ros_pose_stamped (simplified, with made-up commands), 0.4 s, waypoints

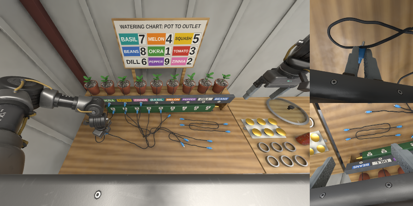R 429 -465 441, 0 0 -100, -1 100 0, 110. L 401 336 105, 7 22 -97, 94 -33 0, 12. Base. Head 0 52. Camera 125 -1 781, 62 0 -79, 0 -100 0
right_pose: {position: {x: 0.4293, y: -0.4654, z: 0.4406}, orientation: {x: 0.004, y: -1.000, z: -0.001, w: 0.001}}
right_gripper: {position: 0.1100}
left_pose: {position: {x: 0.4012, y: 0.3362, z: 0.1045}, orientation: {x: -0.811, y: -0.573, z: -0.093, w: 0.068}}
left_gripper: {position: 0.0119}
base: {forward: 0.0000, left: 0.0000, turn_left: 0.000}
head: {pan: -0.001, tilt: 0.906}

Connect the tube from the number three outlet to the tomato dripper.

right_pose: {position: {x: 0.4296, y: -0.4643, z: 0.4409}, orientation: {x: 0.000, y: -1.000, z: 0.000, w: 0.000}}
left_pose: {position: {x: 0.4813, y: 0.4062, z: 0.1445}, orientation: {x: -0.949, y: -0.306, z: -0.077, w: 0.025}}
left_gripper: {position: 0.0000}
base: {forward: -0.0001, left: 0.0000, turn_left: 0.000}
